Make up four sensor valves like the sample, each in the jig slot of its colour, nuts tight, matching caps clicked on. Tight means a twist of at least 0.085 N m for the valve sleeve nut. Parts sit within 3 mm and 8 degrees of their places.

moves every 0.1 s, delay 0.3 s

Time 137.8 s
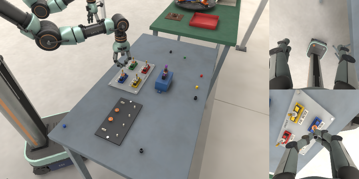C544 R483642448500600499402500480002t500490646i512509647m488510646e410583417 L431628546500600500561500421126t500575645i512426647m488426647e359591520

hold
R499499497
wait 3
R500504499
R500509499
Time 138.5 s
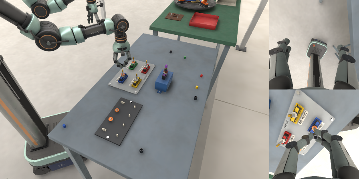C544 R483642448500600500402500480002t500490646i512509647m488510646e410583417 L431628546500600500561500421126t500575645i512426647m488426647e359591520

R500511499
R500512499
R499512499
R498512500
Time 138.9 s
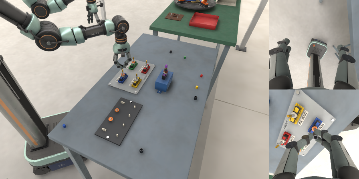C544 R483644448500600499402499480002t500490646i512509647m488510646e410583417 L431628546500600500561500421126t500575645i512426647m488426647e359591520

R498511500
R499509499
R500508499
R499507499
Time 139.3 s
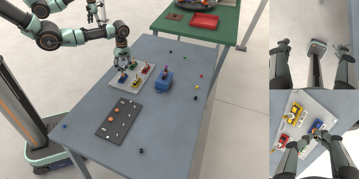C544 R483650448500600499402499480002t500490646i512509647m488510646e411582417 L431628546500600500561500421126t500575645i512426647m488426647e359591520

hold
hold
hold
R499500499500523500500t500510495i500492496
